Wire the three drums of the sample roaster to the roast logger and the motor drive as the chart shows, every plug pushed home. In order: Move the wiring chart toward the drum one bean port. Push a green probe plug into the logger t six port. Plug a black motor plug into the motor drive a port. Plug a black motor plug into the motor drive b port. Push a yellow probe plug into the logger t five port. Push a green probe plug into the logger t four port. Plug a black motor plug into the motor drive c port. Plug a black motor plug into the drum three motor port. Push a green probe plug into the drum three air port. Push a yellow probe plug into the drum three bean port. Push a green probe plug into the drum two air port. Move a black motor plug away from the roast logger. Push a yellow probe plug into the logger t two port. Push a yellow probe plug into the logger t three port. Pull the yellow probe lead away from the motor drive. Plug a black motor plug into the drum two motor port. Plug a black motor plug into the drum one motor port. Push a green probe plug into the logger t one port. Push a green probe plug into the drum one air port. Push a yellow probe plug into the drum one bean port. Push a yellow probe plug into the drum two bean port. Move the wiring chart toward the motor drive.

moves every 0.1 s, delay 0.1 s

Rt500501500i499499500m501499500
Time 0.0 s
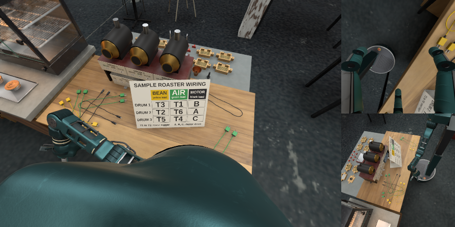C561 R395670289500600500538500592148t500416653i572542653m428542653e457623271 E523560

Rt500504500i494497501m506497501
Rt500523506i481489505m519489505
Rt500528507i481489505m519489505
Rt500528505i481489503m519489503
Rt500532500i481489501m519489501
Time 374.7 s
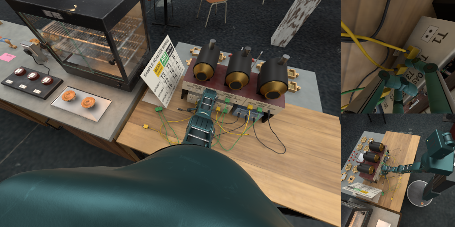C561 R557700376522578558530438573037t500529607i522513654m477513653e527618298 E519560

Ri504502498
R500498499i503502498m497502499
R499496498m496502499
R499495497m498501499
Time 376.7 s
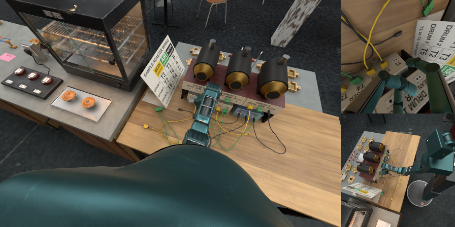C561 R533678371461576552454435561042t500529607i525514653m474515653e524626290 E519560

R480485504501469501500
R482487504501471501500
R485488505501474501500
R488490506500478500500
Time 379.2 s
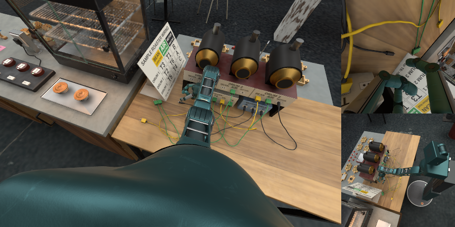C561 R522671374435574518429433520042t500529607i525514653m474515653e526614304 E519560

R500506500
hold
hold
hold
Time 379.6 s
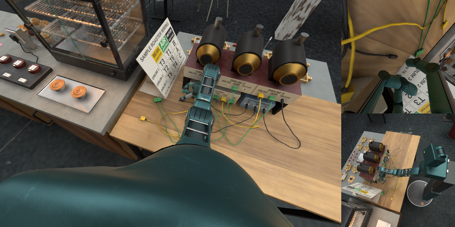C561 R522669374435574518429433520042t500529607i525514653m474515653e526612304 E519560

hold
hold
hold
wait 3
R500505500501500501500
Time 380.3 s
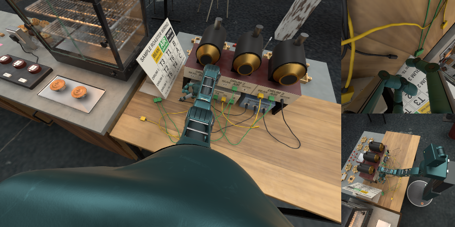C561 R522670374435574518429433520042t500529607i525514653m474515653e526612304 E519560

R499509499
R499514498500500502500
R499516499500501502500
R500517499
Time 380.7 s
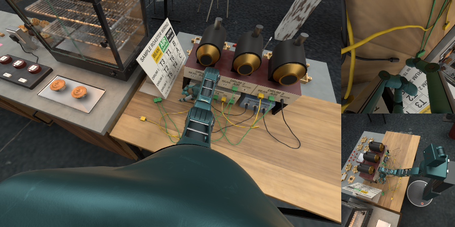C561 R521675373433572519431431520042t500529607i525514653m474515653e526612304 E519560

R500516500501500501500
R500513500
R500509500
R500506500
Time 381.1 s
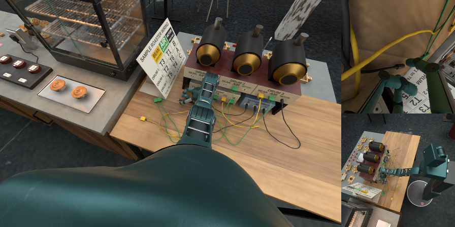C561 R521680373433571519431430520042t500529607i525514653m474515653e527611305 E519560

R500504500
hold
hold
hold
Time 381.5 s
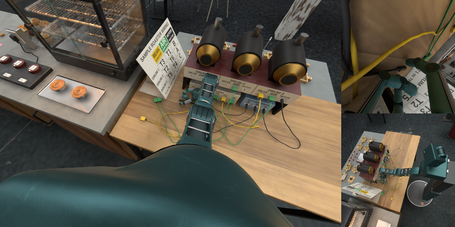C561 R521681373433572519431430520042t500529606i525514653m474515653e527611305 E519560

hold
hold
hold
hold
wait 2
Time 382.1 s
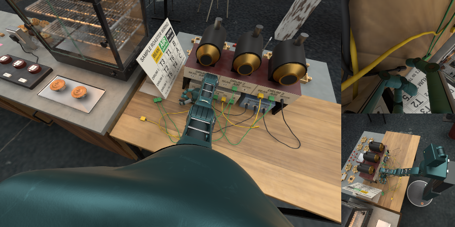C561 R521681373433572519431430520042t500529607i525514653m474515653e527611305 E519560

hold
Ri497498500m503498500
Ri491495501m509495501
Ri484491493m516490493
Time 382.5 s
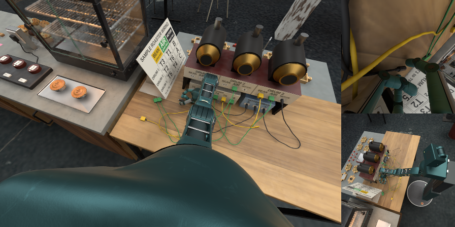C561 R521681373433572519431430520038t500529607i522513653m477513653e527611305 E519560

Ri483490492m517490492
Ri484491491m516491491
Ri485492491m515492491
Ri485491489m515491489
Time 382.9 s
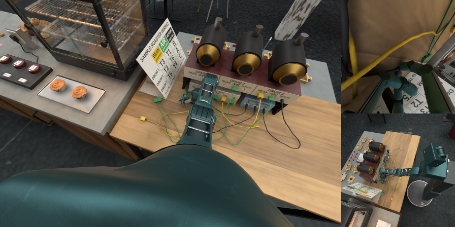C561 R521681373433572519431430520021t500529607i511506648m488507648e527611305 E519560

hold
Rt500500498
Rm515491490
Rt500500498
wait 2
R500497500e500495500
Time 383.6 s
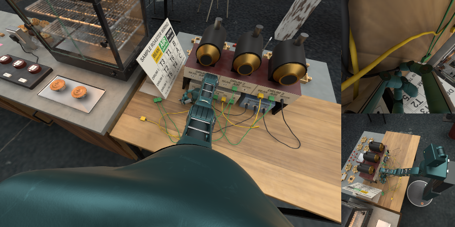C561 R521681373433572519431430520021t500529604i511506648m488507648e527611305 E519560

R500490500e500488500
R500481500e500482500
R500475500e499480499
R500472500e499481498
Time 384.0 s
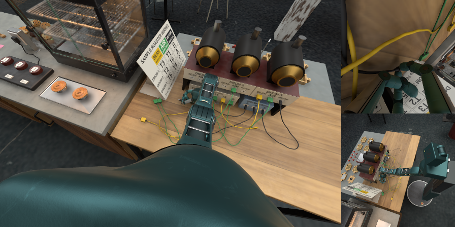C561 R521681373433572519431430520020t500529604i511506648m488507648e527611305 E519560

R500475499e499481499
R500479500e500479500
R500480500e500479500
R500479501e500479500
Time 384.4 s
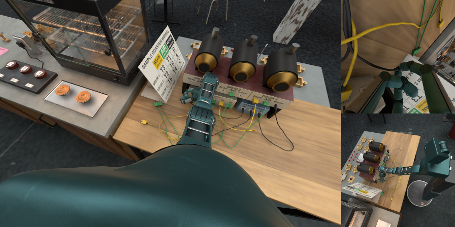C561 R521680373433572519431430520014t500529604i506504645m492504646e527612305 E519560

R500480500e500479500
R499480500t500500501e500479500
R500504500e501494502
Rt500500502e500513500
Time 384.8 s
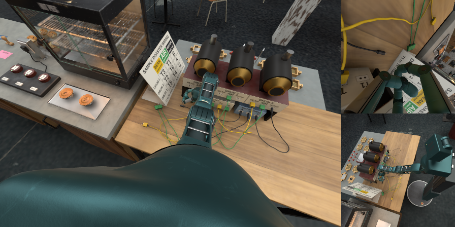C560 R521681374433572520431430519012t500529605i505503644m494504645e527611306 E519560

hold
hold
Rt500500498
Ri506503506m493504506
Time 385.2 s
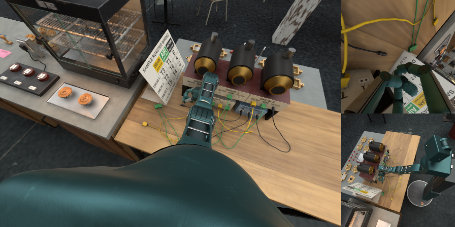C561 R521679373433572519431430520012t500529606i505503644m494504645e527611305 E519560

Ri516509508m485509507
hold
Ri513508503m487507503
Rt500500501i509505502m492505502
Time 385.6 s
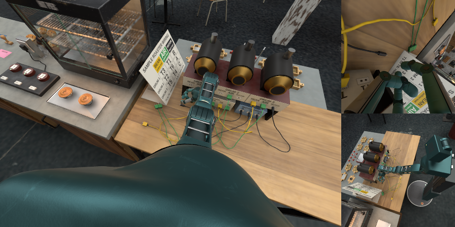C561 R521679373433572519431430520034t500529604i520511651m479512652e527611305 E519560

Rt500500502m495503501
hold
hold
hold
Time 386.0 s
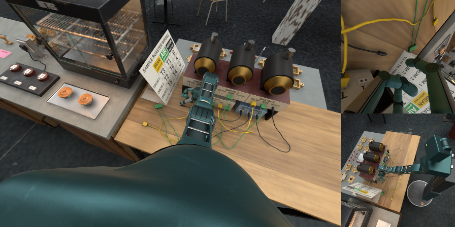C561 R521679373433572519431430520042t500529606i525515653m475515653e527611305 E519560

hold
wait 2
R500499500
R503497502500503501500
R506495504501506502500
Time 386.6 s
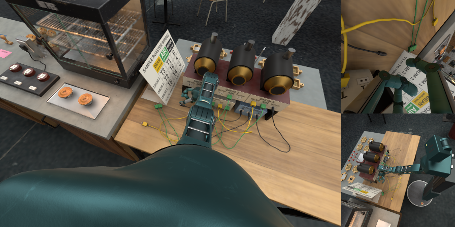C561 R522679374433571521432430521042t500529606i525515653m475515653e527611305 E519560

R508494504501507502500
R507494503500506502500
R505495503500504501500
hold
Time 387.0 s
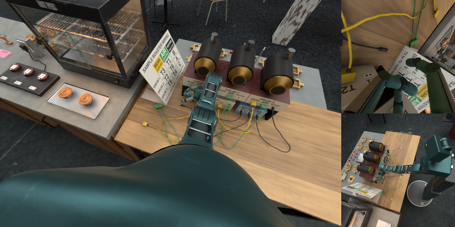C561 R524677376433570526435428526042t500529606i525515653m475515653e529611304 E519560

R501500501500501500500
R500500500
hold
hold
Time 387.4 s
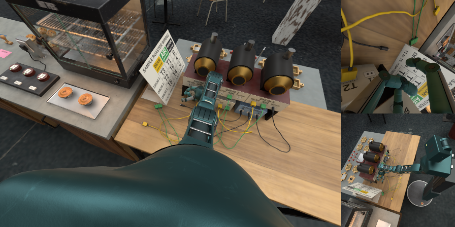C561 R525676376433570527436428526042t500529606i525515653m475515653e529612304 E519560

R500500500
R500505500e500505500
R500512500e500513500
R500521500e500520500
R500526501e500522501
